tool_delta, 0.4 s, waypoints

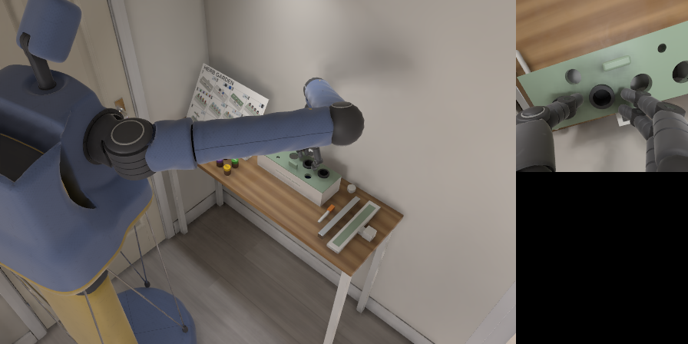R 217 1317 1344, 1 100 2, -44 -1 90, 62, tips 0 -43 177, 15 42 179, -15 40 178. Base. Camera 1441, 0 72 69, 100 0 0

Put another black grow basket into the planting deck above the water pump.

R555554458501500511497t500501501i500498500m500500500
